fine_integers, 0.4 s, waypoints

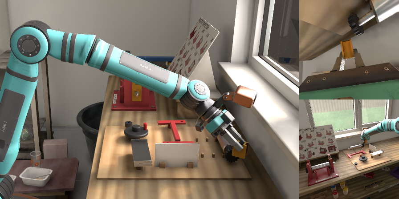R 893 258 886, 77 -13 -62, 17 99 0, 28. Base. Camera 994 -902 1459, -32 88 -35, 94 35 2
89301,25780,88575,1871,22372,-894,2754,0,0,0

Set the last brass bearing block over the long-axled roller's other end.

77921,36553,93510,657,22392,-314,36,-2,-10,-1
